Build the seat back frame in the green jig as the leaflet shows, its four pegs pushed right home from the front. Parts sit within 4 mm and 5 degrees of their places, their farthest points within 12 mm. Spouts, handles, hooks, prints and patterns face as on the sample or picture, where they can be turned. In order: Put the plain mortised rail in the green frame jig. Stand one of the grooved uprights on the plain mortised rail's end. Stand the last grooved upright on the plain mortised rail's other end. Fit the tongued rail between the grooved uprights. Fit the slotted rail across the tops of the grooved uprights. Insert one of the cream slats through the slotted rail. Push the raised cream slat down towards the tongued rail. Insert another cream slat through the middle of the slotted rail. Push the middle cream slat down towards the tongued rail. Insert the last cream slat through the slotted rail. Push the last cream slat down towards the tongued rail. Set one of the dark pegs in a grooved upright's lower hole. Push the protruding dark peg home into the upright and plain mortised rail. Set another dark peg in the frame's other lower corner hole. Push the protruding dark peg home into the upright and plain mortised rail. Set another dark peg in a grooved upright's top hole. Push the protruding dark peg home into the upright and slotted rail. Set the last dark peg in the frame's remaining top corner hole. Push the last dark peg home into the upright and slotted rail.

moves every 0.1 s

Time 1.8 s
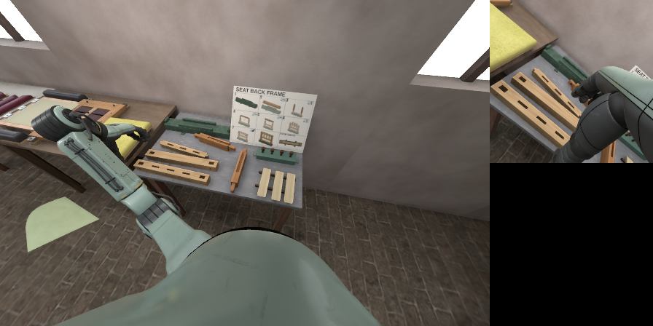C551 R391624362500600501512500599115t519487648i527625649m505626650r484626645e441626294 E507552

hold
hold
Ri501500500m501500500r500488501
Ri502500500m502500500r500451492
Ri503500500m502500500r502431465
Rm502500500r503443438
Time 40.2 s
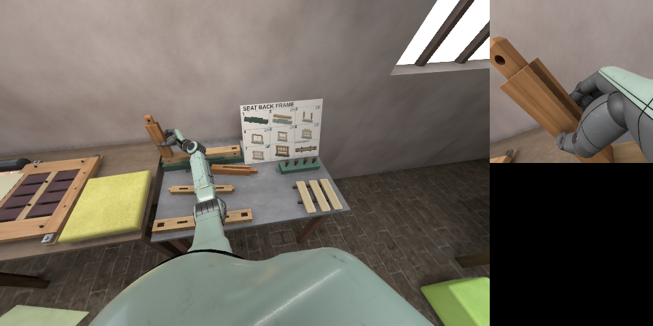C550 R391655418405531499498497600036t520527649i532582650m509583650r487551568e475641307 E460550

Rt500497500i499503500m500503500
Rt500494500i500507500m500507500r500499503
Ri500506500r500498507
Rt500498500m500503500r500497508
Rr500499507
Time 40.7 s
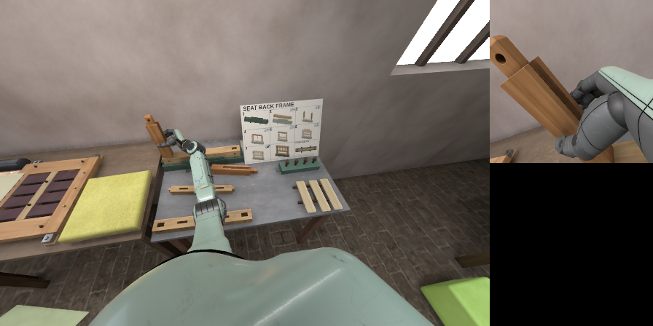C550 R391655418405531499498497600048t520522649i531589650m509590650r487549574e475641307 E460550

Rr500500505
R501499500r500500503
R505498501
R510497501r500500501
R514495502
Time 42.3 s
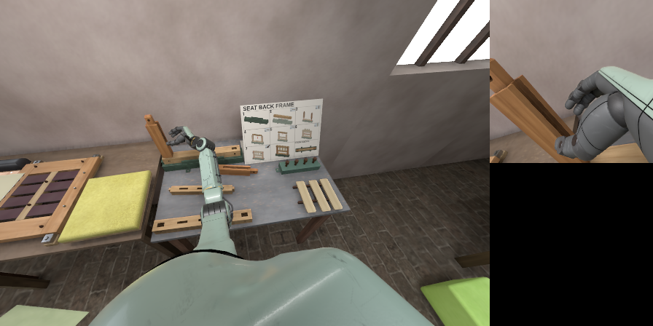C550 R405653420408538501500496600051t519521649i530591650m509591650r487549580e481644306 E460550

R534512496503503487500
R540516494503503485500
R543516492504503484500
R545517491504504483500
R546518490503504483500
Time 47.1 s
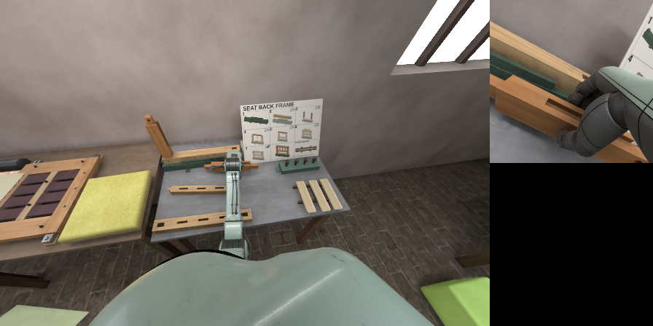C550 R485690404495598519506482598032t520530649i531581650m509581650r487550571e496662280 E460550

R498461501500499484500t501521494i499490497m499490497r500501497
R498458502500498482500t501520495i499491498
R497456503501498481500t502522494r500501498
R497457503500498481500t502524493i499489497m499489496r500501499
R498459505500499481500
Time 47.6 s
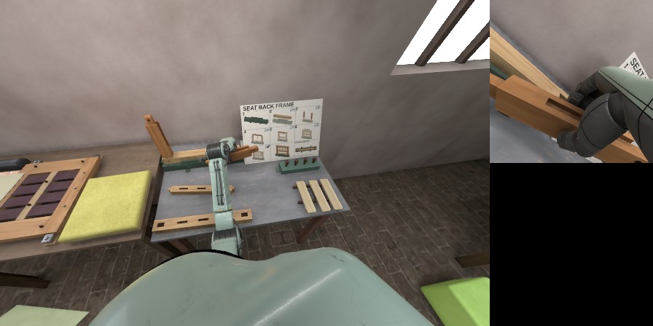C550 R486667406528594520496481598032t520530649i531581650m508581650r487551568e490658288 E460550

R498461506500499481500t502525493i498488497m500488496
R498464507500498481500t502527492i498488497
R498466509501498481500i498487497
R498469511501499481500
R498471513500499481500
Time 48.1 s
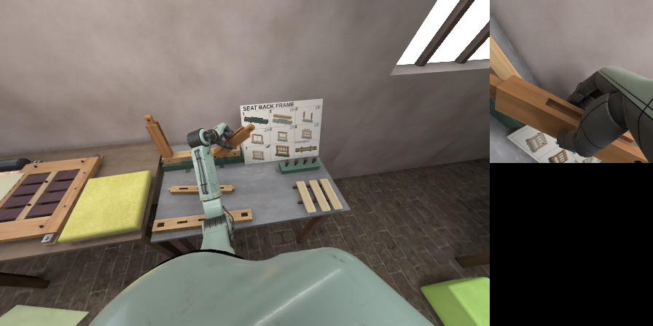C550 R486648411559578522487483598032t520530649i530581650m509581650r487551568e482651297 E460550

R498474515500498480500
R498477518501498480500
R499482521501499481500t502525493i499488497
R498486524500499481500
R499492527500498481500
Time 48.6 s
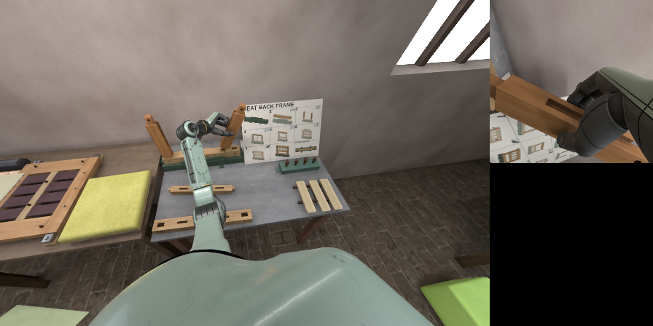C550 R486637422583552523480489597032t520530649i531581650m509581650r487551568e475643305 E460550

R499498529500498481500
R499503525500498482500
R499506519500498484500
R499508512500498487500
R499508506500499489500t502524493i498489497m499489497
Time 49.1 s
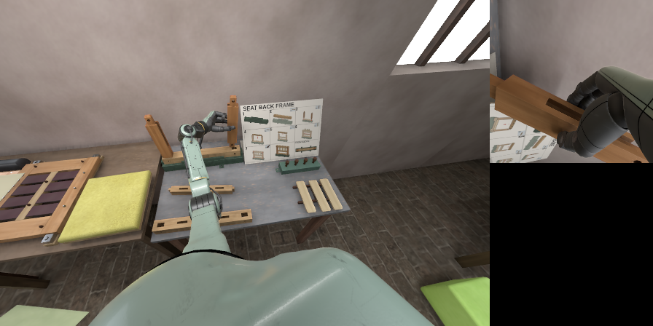C550 R486638433594524525475497597032t520530649i531581650m509581650r487551568e472637311 E460550

R500508503500499492500
R500506501500499495500
R501504500500499497500
hold
hold
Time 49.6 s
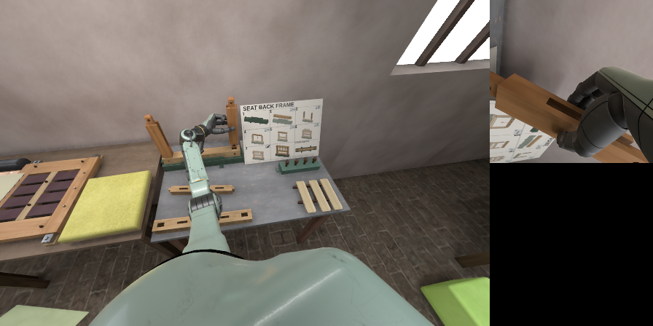C550 R487640434595517526474498596032t520530649i530581650m509581650r487551568e471637310 E460550

hold
R500502499500499500500
R500504499500497500500
R501505499500497500500
R501504500500497500500
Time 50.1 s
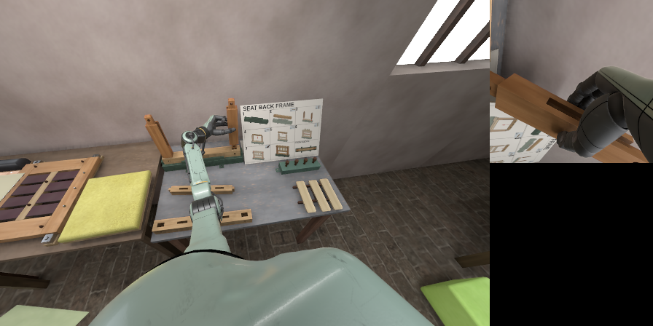C550 R487642434594518529470499596032t520530649i530581650m509581650r487551568e472639309 E460550

R500504500
R500504499
R499503499
R499503500
R500503500
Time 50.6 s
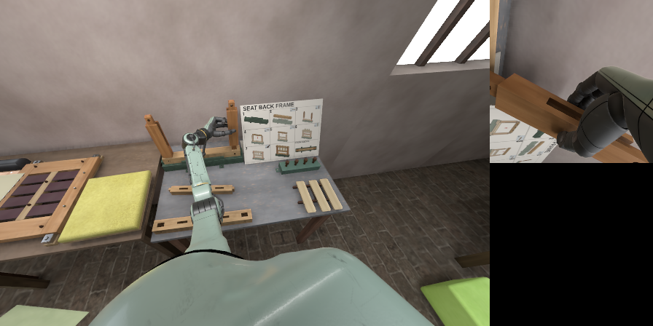C550 R487645434594518531469499595032t520530649i530581650m509581650r487551568e473640308 E460550

R500503500
hold
hold
hold
R500506499
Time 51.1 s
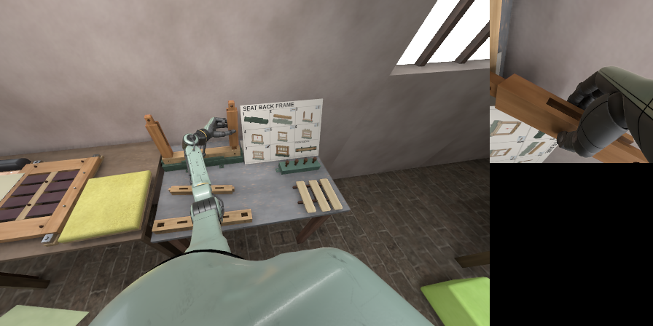C550 R487645434594518531469498595032t520530649i530581650m508581650r487551568e473640308 E460550

R500512499
R500516500
R500517500t500524493
R500514500
R500510500
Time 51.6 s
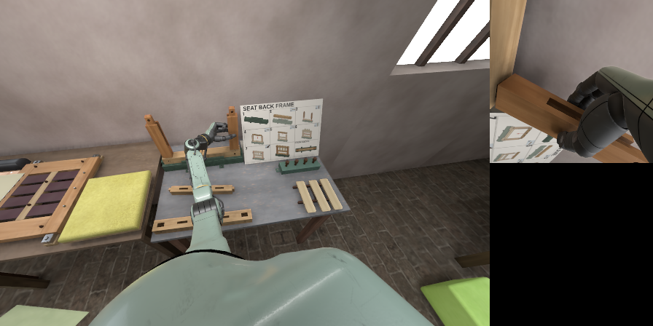C550 R487653434594517531469498595032t520530649i530581650m508581650r487551568e473641307 E460550

R500507500
R500506499
R500504500
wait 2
Rt501518496i500491498m500492498
Rt500506499i500497499m500497499
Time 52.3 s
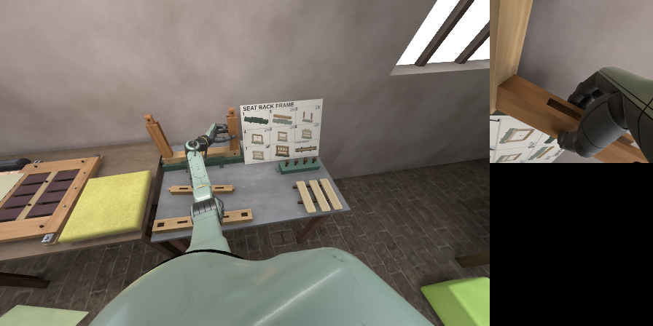C550 R486655434594517531469498595032t519530649i530581650m508581650r487551568e473641308 E460550

Rt500499500i500501500m500501500
hold
Ri500501500m500501500
Rt501500500i500501500
Rt501497500i500503500m500503500
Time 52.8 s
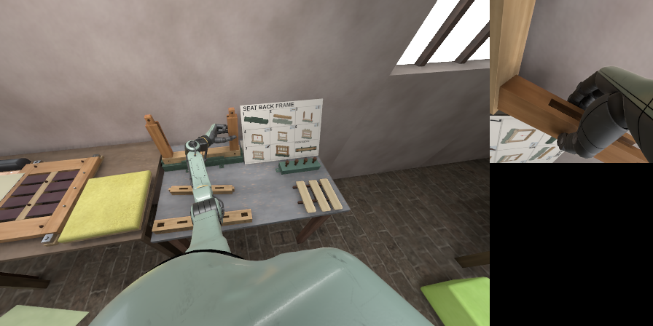C550 R487656434594518531469499595037t518527649i530584650m508583651r487551568e473641307 E460550

Rt501493500i500506500m500507500r500499503
Rt501494500r500498507
Rt500498500m500503499r500497508
Rr500499507
Rr500499505
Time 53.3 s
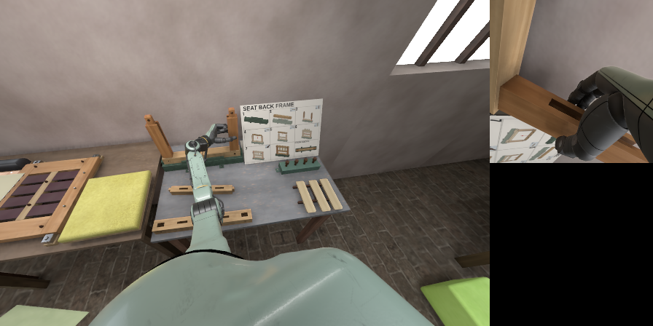C550 R487656434594518531469499595048t519522649i530589650m508589650r487548576e473641307 E460550

R499499499r500500503
R495499499
R490498498r500500501
R486497498
R483497497
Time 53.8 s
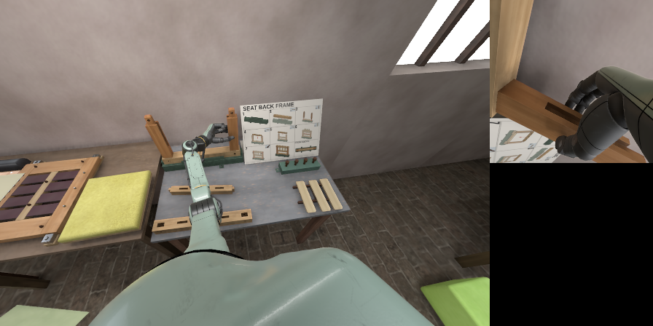C550 R483655433594518531469498595048t519522649i530589650m508589650r487548580e471640307 E460550

R483497497
R486497498
R492498499
hold
hold
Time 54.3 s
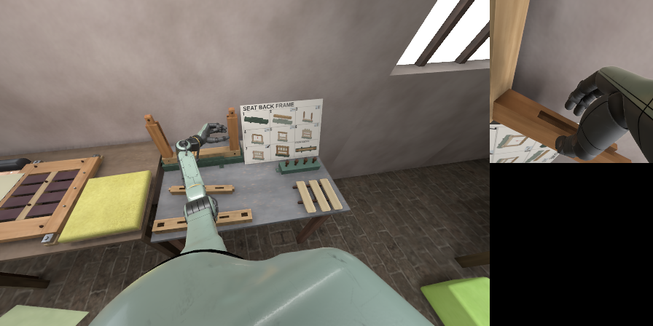C550 R477654432594518531469499595048t519522649i530589650m508589650r487548580e468638308 E460550

hold
R494500497500500502500t500498500i501502500m500502500
R488500493499501505500
R484503488498502508500
R483506483498503510500
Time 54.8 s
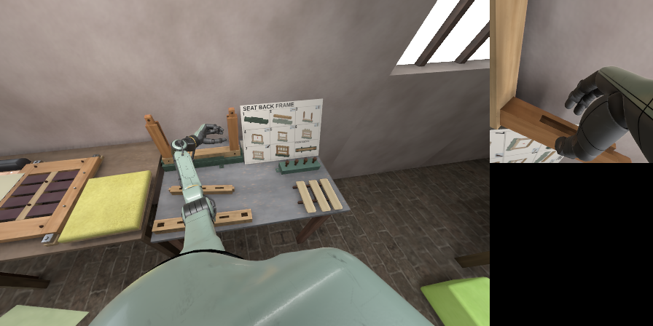C550 R472655429592527528471498596051t519521649i531591650m508591650r487548580e467639307 E460550

R481511475498504513500
R480515469497505515500
R479519465497505516500
R479521463497505517500
R480523461497505517500
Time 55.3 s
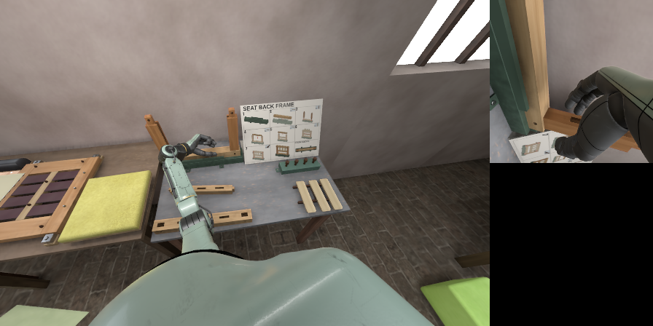C550 R460666410582554520480495598051t519521649i531591650m508591650r487548580e465645298 E460550

R481523460497505517500
R482523459496505516500
R483523459496506516500
R482523458496506516500
R483523459497505516500
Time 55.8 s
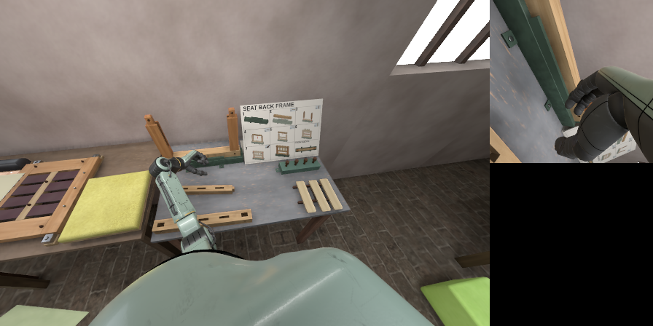C550 R449679387563577509490497599051t519521649i531591650m508591650r487548580e467654285 E460550

R485522462497504515500
R487521465497504513500
R490519472497504511500
R493518479497504509500
R497516488498503507500
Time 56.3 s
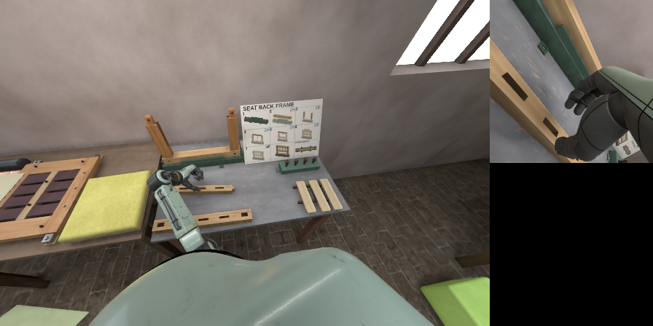C550 R442691371545589502497500600051t519521649i531591650m508591650r487548580e472660275 E460550

R500513494499501505500
R501507498
R500502500500501501500
R500500500
hold
R501501500
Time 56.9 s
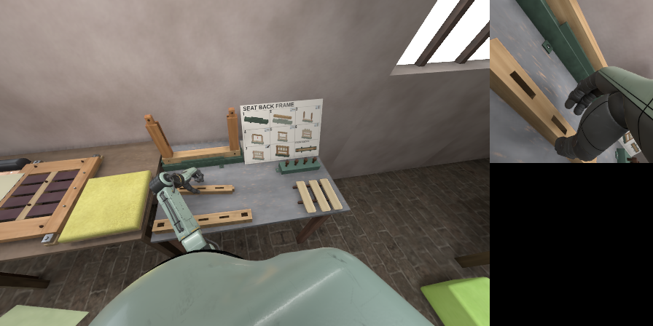C550 R442693370542591501498500600051t519521649i531591650m508591650r487548580e473661273 E460550

R501506500
R502512500
R502517500
R502518500
R502516500
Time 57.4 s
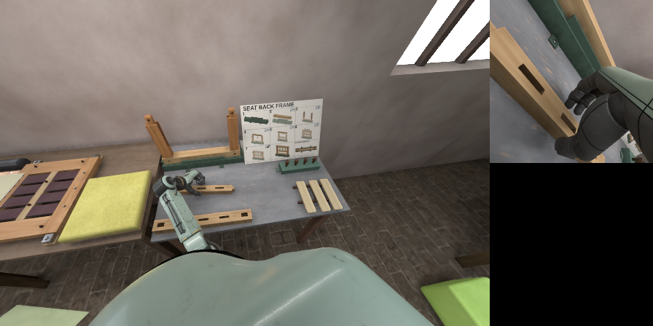C550 R443700370542591501498500600051t519521649i531591650m508591650r487548580e475662272 E460550

R501513500
R501508500
hold
hold
hold
Rt500504500i500496500m500497500
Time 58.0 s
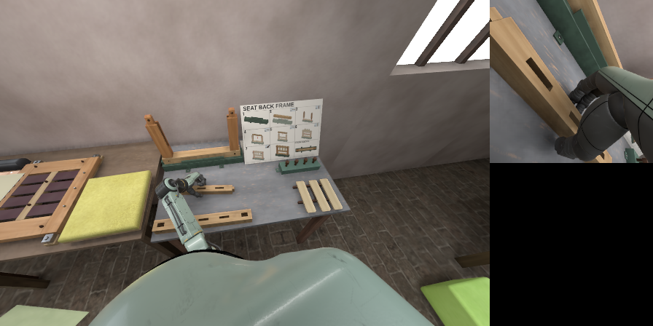C550 R444704370542591501498500600051t519521649i531591650m508591650r487548580e475662271 E460550

Rt500508500i500492500m500493500
Rt500511500i500490500m500491500
Rt500506500i500494500m500494500
Rt500504500i500499500m500495500
Rt501507498i499495499m500497499
Rt502523493i498487496m499490496r500500497
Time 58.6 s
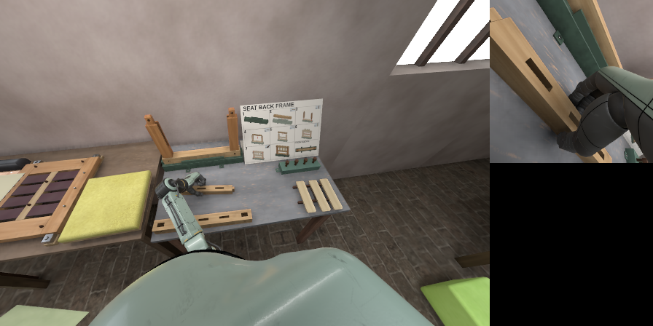C550 R444704370542591501498500600034t519530649i531582650m508583650r487548580e475662271 E460550

Rt504537487i497480494m499483493r500500496
R500496500t504539486i497480494m499482493
R500490500t504540485i498478494m499481493r500500497
R500483503t504539485r500500497
R500477507500499500500t504537486i498480493m499483493r500500497
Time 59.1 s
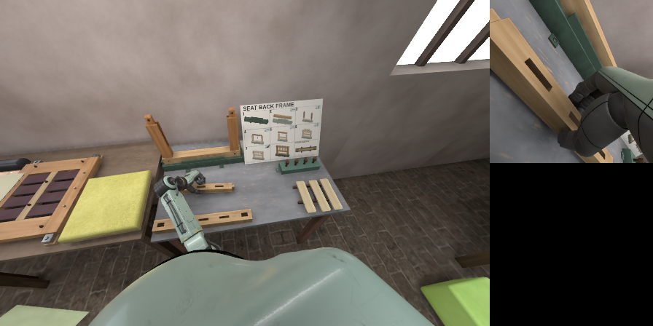C550 R444699371542591501498500600031t519531648i531581650m508582649r487548574e475662272 E460550

R501472513499499501500t504533488i497482494m499485494r500501497
R501466518499499501500t503528491i498484495m500487495r500501497
R502460522499499501500t502525492i498486496m500488496r500501497
R501455525500499502500t502524493m500489496r500501497
R501452525500499502500t502523494i498487497
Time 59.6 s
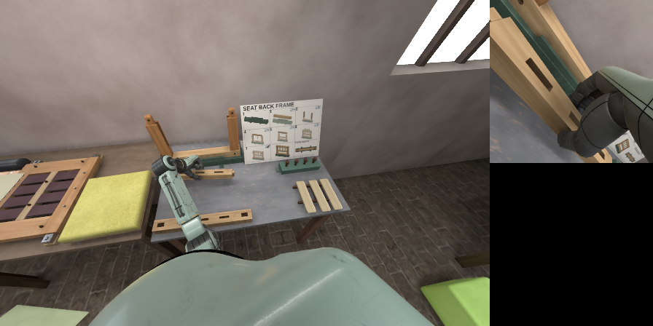C550 R444678382540592501495501600032t519531648i531581650m509582649r487550569e471656283 E460550

R501450524499499501500r500501498
R500449524499498501500t502524493r500502499
R500449523
R499449522500499501500
R499449521500499502500t502526492i499486496m499488496
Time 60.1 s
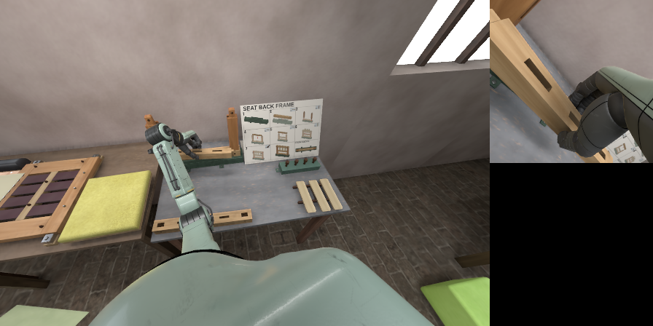C550 R444651395538593501493502600032t519530648i531581650m509582649r487552568e465644300 E460550

R498449521500498501500t503527492i499485496
R498449521
R497449521501499500500
R496448521501498500500
R496449522
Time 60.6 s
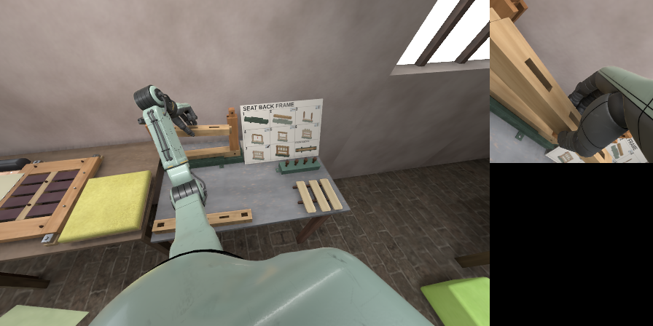C550 R442623407537593502490502599032t519530648i531581650m508582650r487552568e459625316 E460550

R495450523501498499500
R494454525501497498500
R493459527501497498500
R493471527502498498500
R493486527502498498500
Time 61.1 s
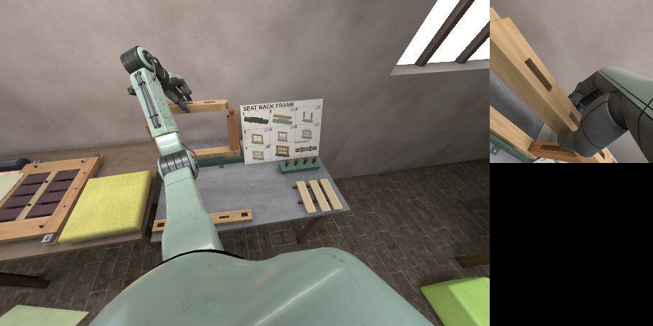C550 R439602421541591505486501599032t519531648i532581650m508582650r487552568e455601327 E460550

R494500521502498498500
R497509512
R498510504
R500505501
R500500500
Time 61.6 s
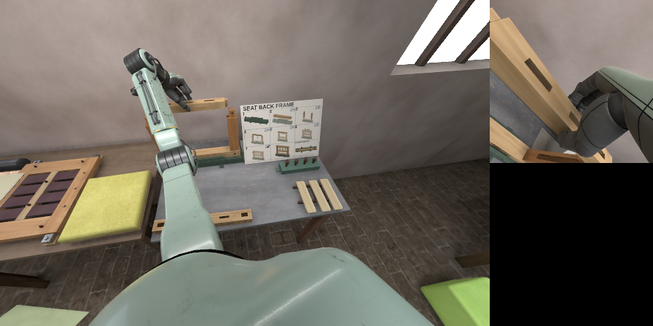C550 R438605426542591506484500599032t519531648i532581650m508582650r487552568e455597328 E460550

hold
hold
R500504500
R500508499501501501500
R500510499
R500510500
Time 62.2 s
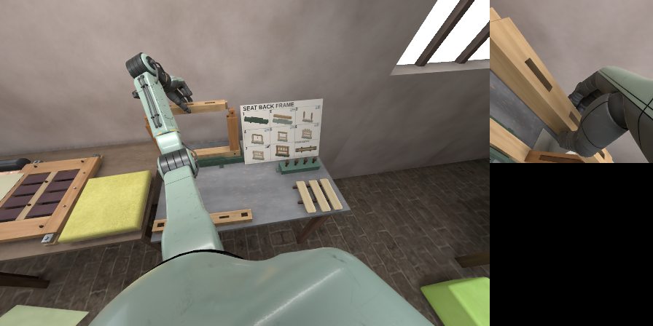C550 R438608426541591507485499599032t519531648i532581650m508582650r487552568e455600327 E460550

R500510500
R500509500
R500509499
R500508499
R502504500
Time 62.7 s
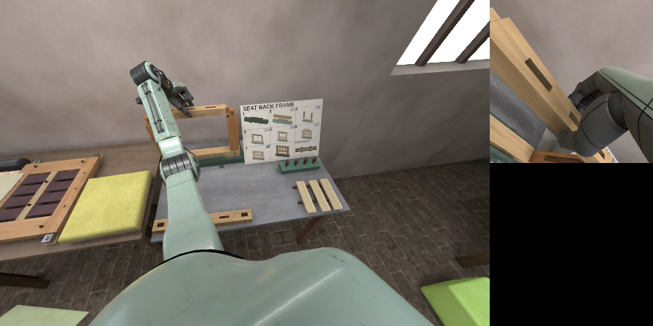C550 R438614426541591507485499599032t519530648i532581650m508582650r487552568e456604326 E460550

R504500500
R503499500
R500500500
R496500499
R493500498
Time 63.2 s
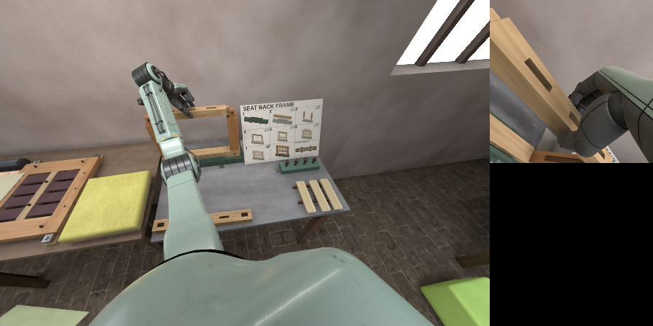C550 R438615426541591507485499599032t519531648i532581650m508582650r487552568e456604326 E460550

R494500498
R498500499
R502500500
R504500501
hold
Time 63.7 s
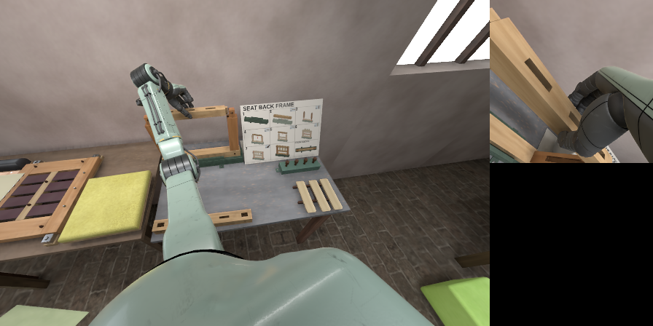C550 R438615426541591507485499599032t519531648i532581650m508582650r487552568e456604326 E460550

hold
R500499499
hold
R500500499
R500503500
R499507500
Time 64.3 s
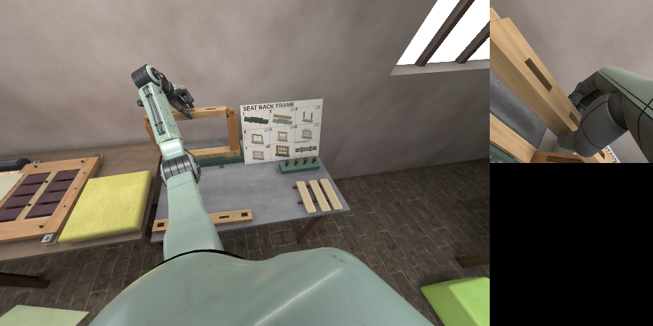C550 R438616426541591507485499599032t519531648i532581650m508582650r487552568e456605326 E460550

R499510499
R499510499
R500509500
R500508500
R501509499
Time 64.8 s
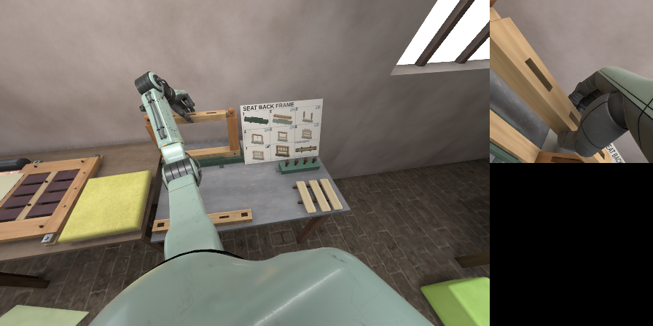C550 R437622426541591507485499599032t519531648i532581650m508582650r487552568e456608325 E460550

R500508499
R500505500
hold
hold
hold
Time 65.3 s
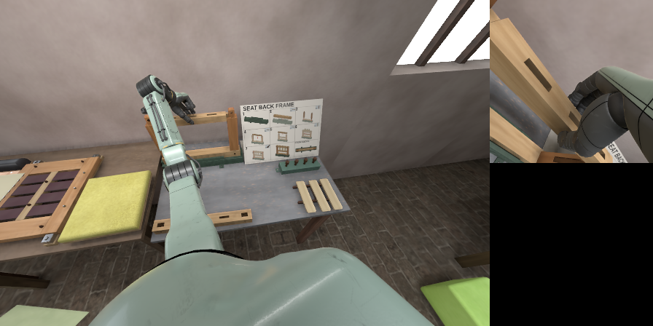C550 R438624426541591507485499599032t519530648i532581650m508582650r487552568e457609324 E460550

R500505500
R500512500t503526493
R500521499
R500526500
R500529500
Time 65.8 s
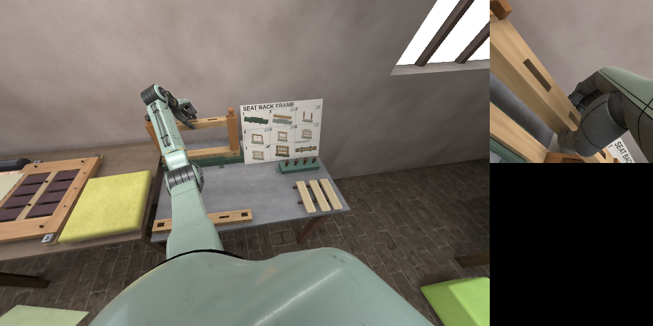C550 R437633426541591507485499599032t519530649i531581650m508582650r487552568e458613323 E460550

R501529500
R501530500
R501529500
R501530500
R501529500500500501500
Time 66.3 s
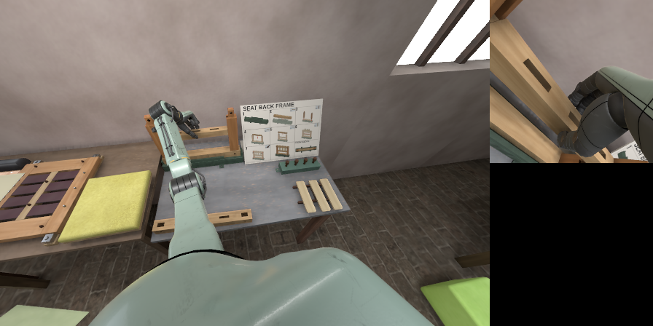C550 R438649426541591507485499599032t519530649i532581650m508582650r487552568e459619320 E460550

R501527499t503525493i498486496
R501524500
R501518500
R501514500
R501510500
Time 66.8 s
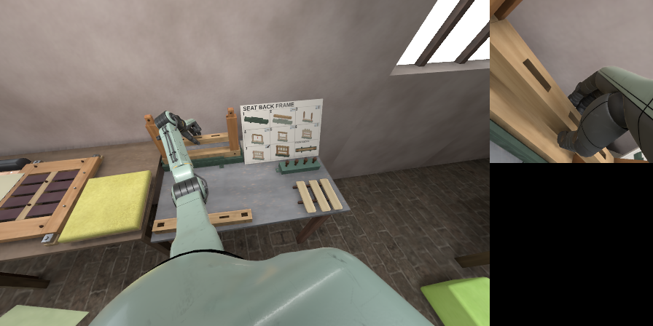C550 R438660426541591507485499599032t519530649i531581650m508582649r487552568e460623317 E460550

R501507500
hold
R500501500
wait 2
R500501500t502513497i499493498m500494498
Rt501500500i500499500m500499500
Rt500499500i500501500m500501500
hold
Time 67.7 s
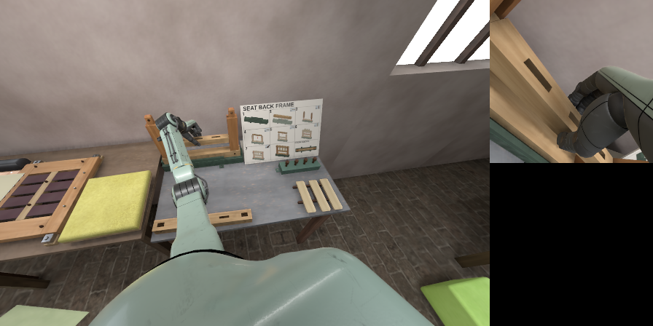C550 R438661426540591507485499599035t519528649i531582650m508583650r487552568e461624317 E460550

Rt500500499i500501500m500501500
Rt500499500i500501500m500501500
Rt500496500i500505500m500505500r500500501
Rt500494501i500507500m500507500r500498505
Rt500496500i499505500m500504500r500499506
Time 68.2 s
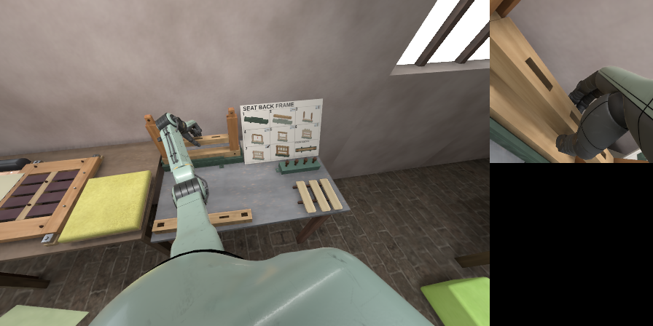C550 R438661426540591507485499599046t519523649i531589650m508589650r487551571e461624317 E460550

Rr500499506
Rr500499506
Ri500499500r500498505
R499498500r500498504
R498495499r500499502
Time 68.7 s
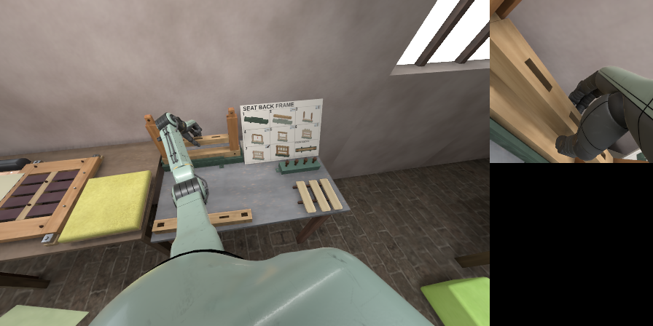C550 R438661426540591507485499599047t519523648i531589650m508589650r487548579e460624317 E460550

R496491499
R495488499
R495487499
R495489499
R496492499
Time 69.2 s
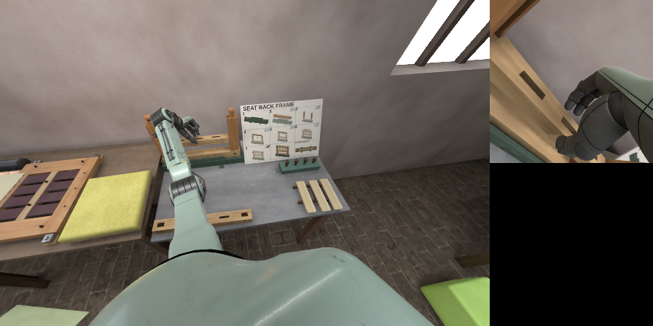C550 R435655426540591507485499599047t519523648i531589650m508589650r487548579e459622318 E460550

hold
hold
hold
R498493498t500497500i500504500m500503500
R496486495499500499500t500493500i500507500m500507500
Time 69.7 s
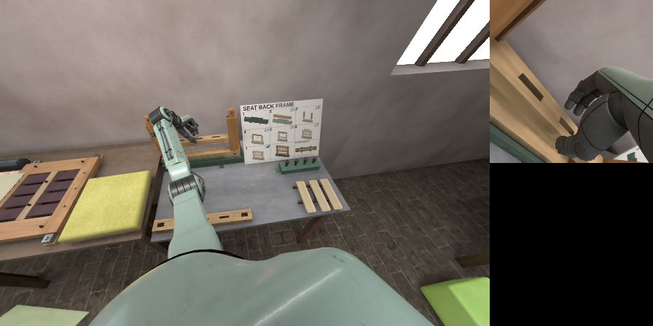C550 R434652425540591507485499599050t519521648i531591650m509591650r487548579e458621318 E460550

R496481488498500499500t500491500i500509500m500509500
R498482478496500498500
R501488467494500496500
R505496459494500496500
R507507454494501496500
